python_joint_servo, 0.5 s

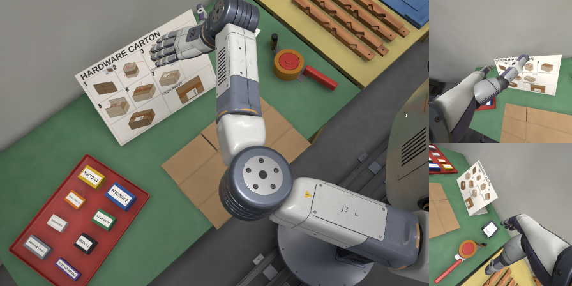R joints 15 141 -53 132 -39 5 157, 341 -466 1237, 0 0 -100, 100 0 0, 96, tips 15 -12 123, 21 106 124, 4 106 125, -13 107 122, -28 104 102. L joints 100 1 -94 76 -110 76 -98, 601 -123 1265, -9 -10 -99, -100 -2 9, 75, tips 109 -59 60, 27 -143 97, 4 -154 102, -18 -145 97, -39 -125 84. Torso joints 914. Base. Camera 419 381 2030, 10 -36 -93, -96 -27 0
right.servo_j([0.262, 2.458, -0.917, 2.303, -0.687, 0.093, 2.748])
right.gripper.move(0.096)
right.move_thumb(0.015, -0.012, 0.123)
right.move_index(0.021, 0.106, 0.124)
right.move_middle(0.004, 0.106, 0.125)
right.move_ring(-0.013, 0.107, 0.122)
right.move_little(-0.028, 0.104, 0.102)
left.servo_j([1.742, 0.020, -1.648, 1.320, -1.917, 1.334, -1.717])
left.gripper.move(0.075)
left.move_thumb(0.109, -0.059, 0.060)
left.move_index(0.027, -0.143, 0.097)
left.move_middle(0.004, -0.154, 0.102)
left.move_ring(-0.018, -0.145, 0.097)
left.move_little(-0.039, -0.125, 0.084)
torso.move(0.914)
base.move(0.000, 0.000, 0.000)

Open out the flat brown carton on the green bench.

right.servo_j([0.266, 2.458, -0.920, 2.305, -0.688, 0.094, 2.746])
left.servo_j([1.449, 0.096, -1.492, 1.404, -1.748, 1.124, -1.423])
left.move_thumb(0.109, -0.059, 0.061)
left.move_index(0.026, -0.143, 0.097)
left.move_middle(0.004, -0.153, 0.102)
left.move_ring(-0.018, -0.145, 0.098)
left.move_little(-0.039, -0.125, 0.083)
